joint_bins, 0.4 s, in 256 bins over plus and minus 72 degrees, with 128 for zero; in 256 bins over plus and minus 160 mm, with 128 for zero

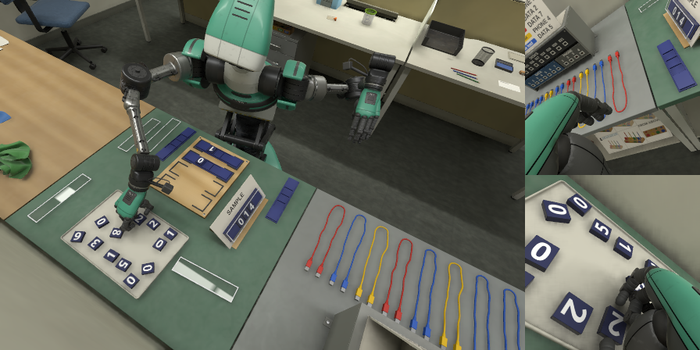R joints 126 24 -115 66 76 -61 68, 763 -160 6, 0 0 -100, 95 -31 0, 25, tips 16 19 107, 17 75 107, 6 44 74, -10 40 66, -22 39 59. L joints 131 123 -57 124 109 -100 6, 301 459 215, 0 0 -100, -100 0 0, 96, tips 15 12 123, 21 -106 124, 4 -106 125, -13 -107 122, -28 -104 102. Torso joints 84. Base. Camera 1047 261 821, -59 -8 -81, -25 96 9

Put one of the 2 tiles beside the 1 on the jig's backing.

128 128 128 128 128 128 128 47 129 132 127 128 124 128 128 128 128 128 128 128 128 128 128 128 128 128 128 128 128 128 255 128 128 128 128 128 128 128 128 128 128 128 128 128 128 128 128 128 128 128
